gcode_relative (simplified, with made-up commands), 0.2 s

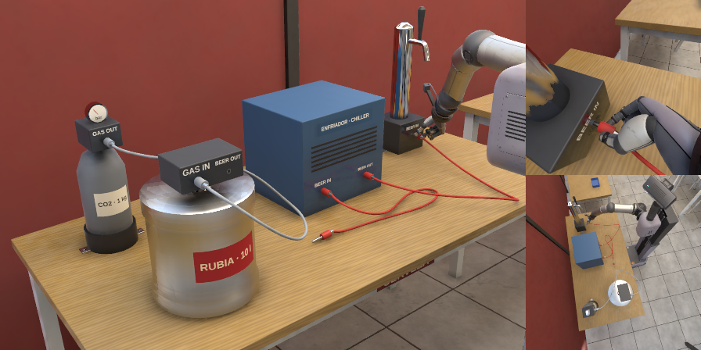R 632 -404 63, 65 36 -66, -3 -87 -50, 5, tips 12 27 104, 13 51 105, 6 38 53, -8 36 46. Base. Camera -499 1092 749, 73 -55 -41, -62 -79 -4

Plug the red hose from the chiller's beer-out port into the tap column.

G91 G1 X0.8 Y-1.8 Z1.0 A0.0 B0.0 C0.0 S0.0
